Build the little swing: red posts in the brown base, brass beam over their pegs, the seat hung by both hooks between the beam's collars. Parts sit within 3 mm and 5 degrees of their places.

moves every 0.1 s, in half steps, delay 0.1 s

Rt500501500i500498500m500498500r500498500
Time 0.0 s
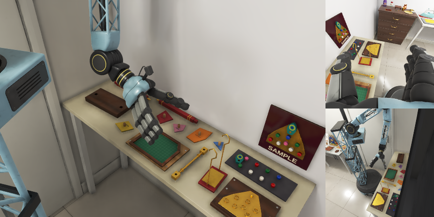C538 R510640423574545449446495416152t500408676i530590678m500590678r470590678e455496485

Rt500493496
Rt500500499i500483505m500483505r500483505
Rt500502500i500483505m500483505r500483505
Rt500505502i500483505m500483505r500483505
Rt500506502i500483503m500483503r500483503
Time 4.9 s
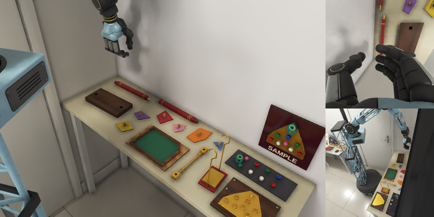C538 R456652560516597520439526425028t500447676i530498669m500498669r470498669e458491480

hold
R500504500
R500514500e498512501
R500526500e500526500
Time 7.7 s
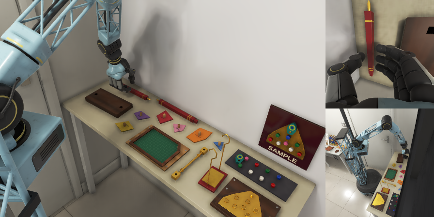C538 R456702560516597520439526425028t500447676i530498669m500498669r470498669e458541480

hold
hold
hold
R509514506
R517526515498498501500
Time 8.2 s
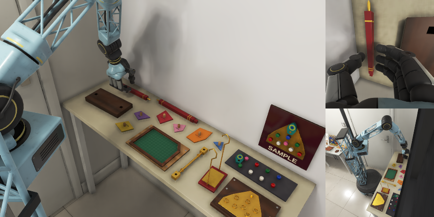C538 R456702560516597520439526425028t500447676i530498669m500498669r470498669e458541480

R518534517
R513534513
R503530508
R501528504
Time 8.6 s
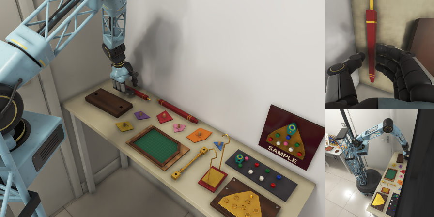C538 R460709563515597519440524424028t500447676i530498669m500498669r470498669e461548482

R500524500
R501520497
R500510500
hold
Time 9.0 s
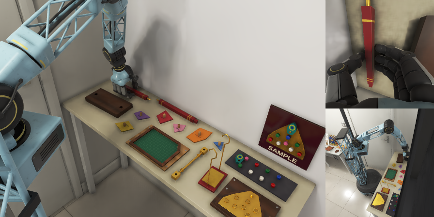C538 R460714563515597519440525424028t500447676i530498669m500498669r470498669e460552484

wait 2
Rt500510500i500501500m500501500r500501500
Rt500518501
Rt500518501
Rt500517501i500501500m500501500r500501500
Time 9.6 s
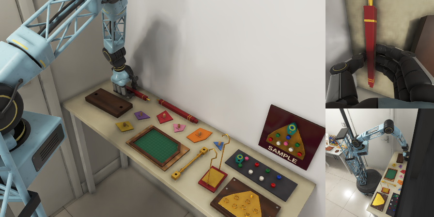C538 R460714563516597519440525424018t500457677i530498669m500498669r470498669e460552484

Rt500517500
Rt500519499
Rt500518498i500497499m500497499r500497499
Ri500494498m500494498r500494498
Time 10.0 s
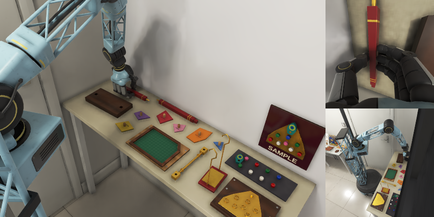C538 R460713564516597520440526424015t500463679i530501670m500501670r470501670e460551484

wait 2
Ri500496498m500496498r500496498
Ri500493496m500494496r500494496
R498504497i500491495m500492495r500492495
R497490495i500489493m500489493r500490493
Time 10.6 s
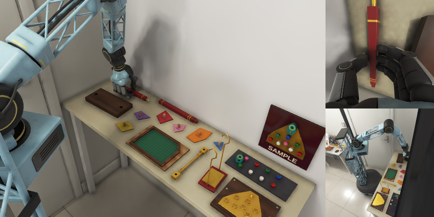C538 R460713564516597520440526424014t500463679i530500670m500500670r470500670e459551485

R495474492i500487492m500488493r500488493
R496464493i500487492m500487493r500487493
R496466493
R498476497
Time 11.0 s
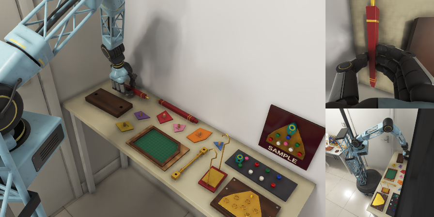C538 R459708562516597520440525424013t500462680i530498669m500498669r470498669e459547483

R498486497
R499492498
hold
hold
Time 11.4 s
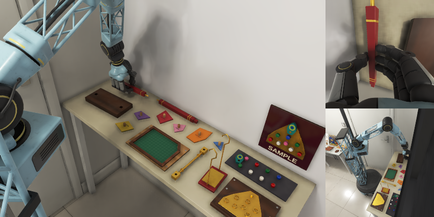C538 R458705562515597519440525424013t500461680i530497669m500497669r470497669e460545481

hold
R494476499506506501500
R489450498511514502500
R482420495518524505500
R480406492520530508500
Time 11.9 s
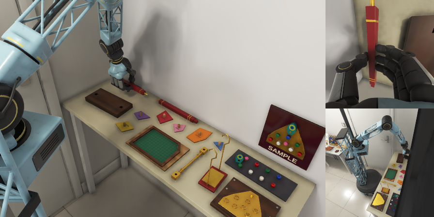C538 R458700562516596522436527428013t500461680i530497668m500497669r470497669e457539479

R480402492522532512500e450410456
R479408490523532513500e447416456
R481420489523530516500e443426461
R482428490520528516500e431432468
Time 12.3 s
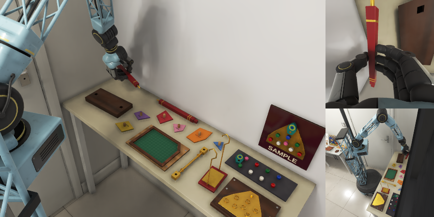C538 R454683560515593533422532446013t500461680i530497668m500497669r470497669e445521471

R487450492514520515500
R492472496508512509500
R498486497506508506500
R495490496503506505500e439486509
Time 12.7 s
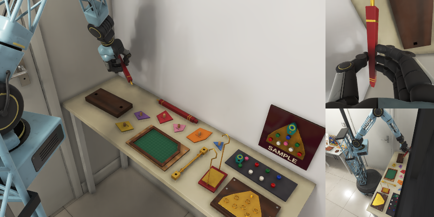C538 R451669559512590542410528466013t500461680i530497668m500497669r470497669e434510467

R492488496503506505500e427488512
R498484497506506506500e419490512
R495480496506508506500e428488507
R492478498506508506500e452490500
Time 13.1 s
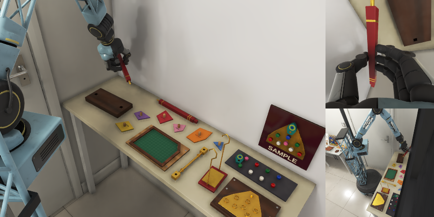C538 R450667558510589545408526471013t500461680i530497668m500497669r470497669e421508469

R497480495507510507500e471490493
R495468492513516516500e480482480
R486454490515522523500e489472469
R485450488517524529500e502470463
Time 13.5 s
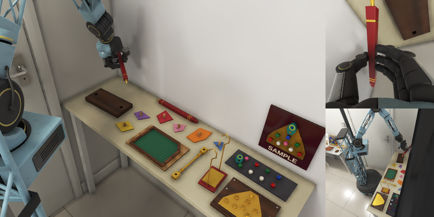C538 R448662558508586550404521480013t500461680i530497668m500497669r470497669e413505467

R488458489518522531500e513474465
R488462489516522532500e523478466
R487464487515520533500e529480467
R487468487511520536500e532486469
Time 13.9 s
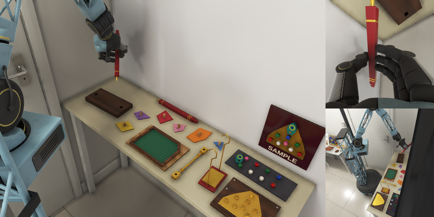C538 R445652555500580560400501499013t500461680i530497668m500497669r470497669e415499459

R488474489511518538500
R487476492511516538500
R489480490508516538500
R489484490506516539500
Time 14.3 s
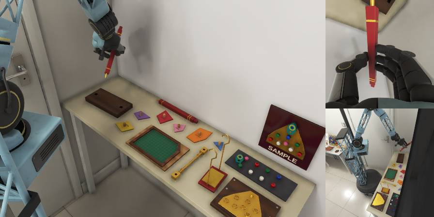C538 R442646553488573567404474512013t500461680i530497668m500497669r470497669e421496454

R490486492505514540500
R491488494503512541500
R491490494501512542500
R491494494500512540500
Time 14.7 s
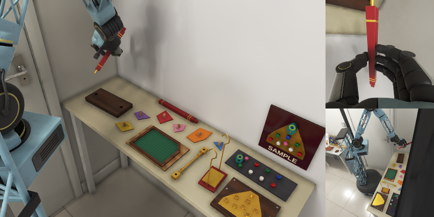C538 R439643552476566571417448521013t500461680i530497668m500497669r470497669e428497451

R489496495499510542500
R489498495497508543500
R491500497496508541500
R492502496493506540500
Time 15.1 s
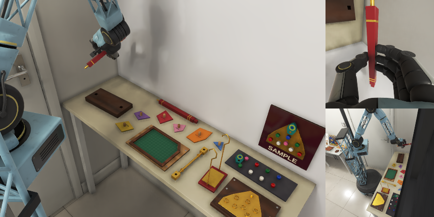C538 R437641551463557573439426528013t500461680i530497668m500497669r470497669e436500452

R491504497493506540500
R490506499491504542500
R491508501489504541500
R490510499487502542500
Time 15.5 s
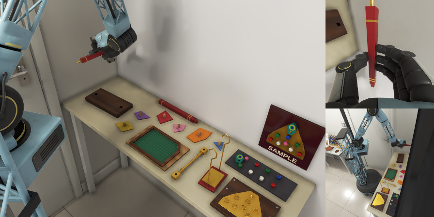C538 R435642550451549573465413535013t500461680i530497668m500497669r470497669e444505454

R490510499486502540500
R491512501485502539500
R492514503485500539500
R492516503485500539500
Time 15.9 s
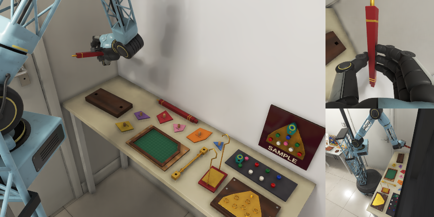C538 R432644550441541569489411543013t500461680i530497668m500497669r470497669e451512458

R492518503482498538500
R491518504479498538500
R490518507478496536500
R490522507478496536500
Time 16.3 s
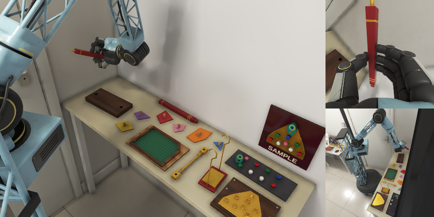C538 R430647551429531564516419556013t500461680i530497668m500497669r470497669e458521463

R490522507477496534500
R491524508474494534500
R491524508474492534500
R491526508473492532500
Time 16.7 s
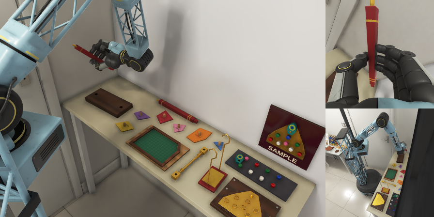C538 R428652552421522557532436570013t500461680i530497668m500497669r470497669e463531468

R492526510475492531500
R490526511474492529500
R490528511471492529500
R489530512471490529500
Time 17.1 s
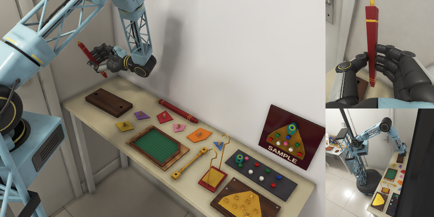C538 R426657554413513548540459582013t500461680i530497668m500497669r470497669e467543475

R489530512470488527500
R490532514470488527500
R492536513472490523500
R494546509479492516500
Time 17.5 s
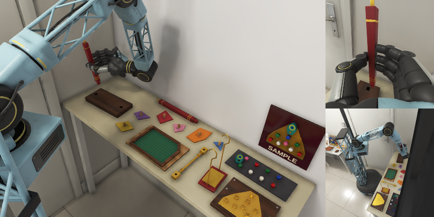C538 R424662557408506540538484591013t500461680i530497668m500497669r470497669e468557481

R496548505489496509500
R498538501
R500524500498500501500
hold
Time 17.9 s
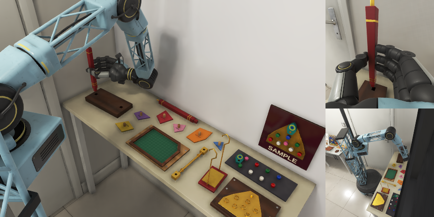C538 R423672558406500535535499594013t500461680i530497668m500497669r470497669e469569485

hold
R500500500
hold
hold
hold
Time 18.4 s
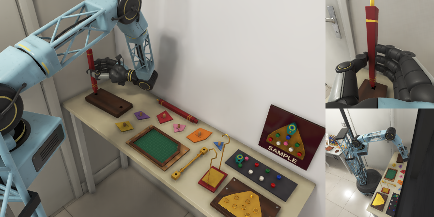C538 R423674558406500535535500594013t500461680i530497668m500497669r470497669e469570486

R500506500
R499514503500502500500
R501516504
R501512502
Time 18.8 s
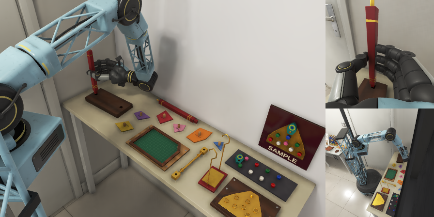C538 R423676558406500535535500594013t500461680i530497668m500497669r470497669e469571486

R500508500
R500508500
R500508500
R500506500
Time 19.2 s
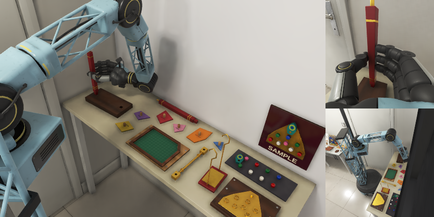C538 R423678559406500535535500594013t500461680i530497668m500497669r470497669e469573486

R500504500
hold
hold
hold
R499508498
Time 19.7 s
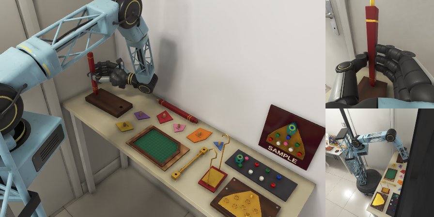C538 R423678559406500535535500594013t500461680i530497668m500497669r470497669e469574487

R500516500
R500520500
R500514500
R500508500
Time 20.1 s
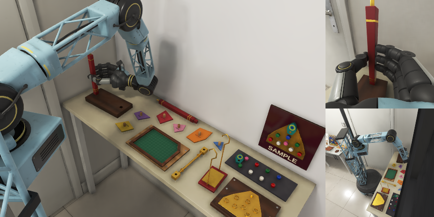C538 R423681559406500535535500594013t500461680i530497668m500497669r470497669e469576487

hold
hold
Rt500494499i500508505m500508505r500508505
Rt500474499i500514507m500514507r500514507
Rt500471499i500514507m500515507r500515507
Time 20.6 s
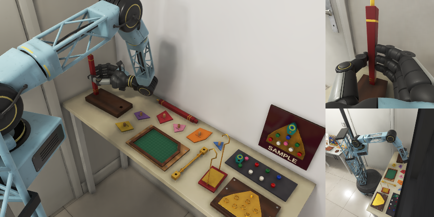C538 R423682559406500535535500594015t500460680i530497669m500497669r470497669e469577487

Rt500474498i500515506m500515506r500515506
Rt500489496i500509504m500509504r500509504
Rt500502497i500504503m500504503r500504503
Rt500507498i500500501m500500501r500500501
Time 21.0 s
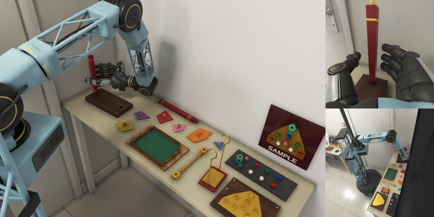C538 R423682559406500535535500594060t500432678i530515677m500515678r470515678e469577487

Rt500507499m500498500
Rt500505499
hold
Rt500502500
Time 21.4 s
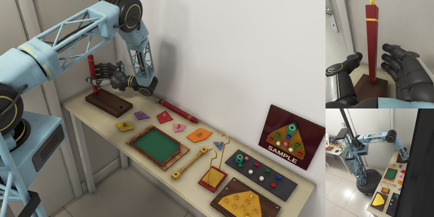C538 R423682559406500535535500594053t500439676i530515678m500515679r470515679e469577487

hold
hold
hold
hold
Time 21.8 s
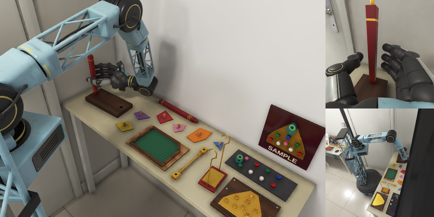C538 R423682559406500535535500594051t500441676i530515678m500515679r470515679e469577487

hold
hold
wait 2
R521500491t500504500i500515500m500516500r500515500e514498488
R544500483499500498500t500507500e522498483
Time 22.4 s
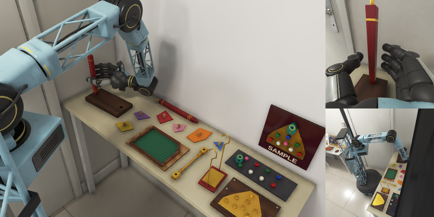C538 R423682559406500535535500594051t500441676i530515678m500515679r470515679e469577487

R565500474499502496500t500510500e526496481
R570498471497504492500t500512500e523482477
R571496465493508483500t500512500e517454475
R573492462491512472500t500512500e506424472
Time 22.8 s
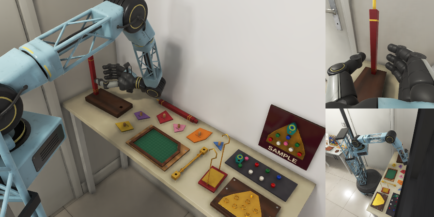C538 R434682554407504537537500593057t500450676i530530678m500530679r470530679e474576483

R572490460490514466500t500512500e496410472
R569494459489514464500t500501499m500500499r500500499
R571494458487514463500t500506499i500497499m500496499r500497499
R572494457487514463500t500502500i500501500m500500499r500501500
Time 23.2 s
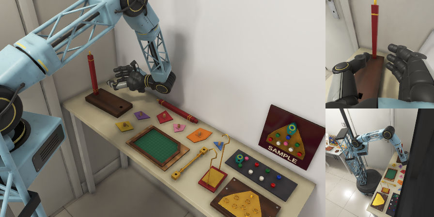C538 R450682546414526545546497589046t500461676i530530678m500530678r470530678e474559477

R571494456489514464500t500504500i500501500m500501500r500501500
R571496456489514464500t500504500
R571496456489514464500t500505499i500497499m500498500r500498499
R570496454489514464500t500512497i500493498m500494499r500493498e473436477
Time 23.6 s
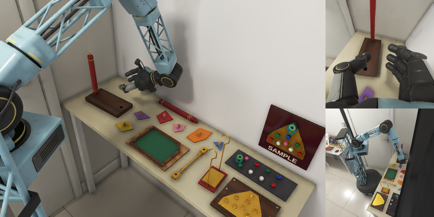C538 R465681536430550550554492584043t500464676i530530678m500530678r470530678e470543472

R570498454489516464500t500501500i500501500m500501500r500501500e473440477
R570498454487516463500t500499501i500503501e471444481
R569500455486514464500
R566502454487514466500
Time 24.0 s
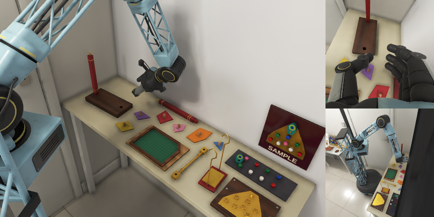C538 R481681527451570552560484578036t500469675i530529678m500529678r470529677e464531468

R564506455489516464500
R565506457487516463500
R562510459487514463500
R560514463489514464500
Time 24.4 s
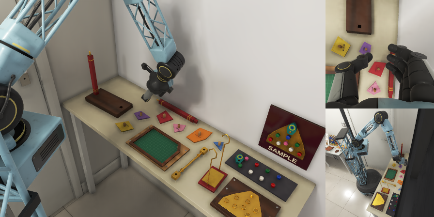C538 R494682518473582550563476574040t500468676i530530678m500530678r470530678e458523465

R556518465489516464500
R551518469489516464500
R540524476488514467500
R534528482489514469500
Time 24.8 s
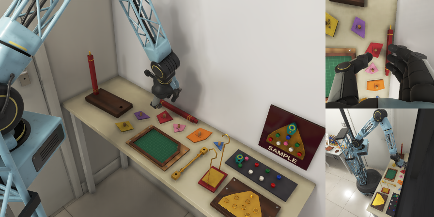C538 R508686509503590543563465569040t500468676i530530678m500531678r470530678e454520466

R527536490490512471500
R521548498491512472500
R515554509493510478500
R514554515496506486500
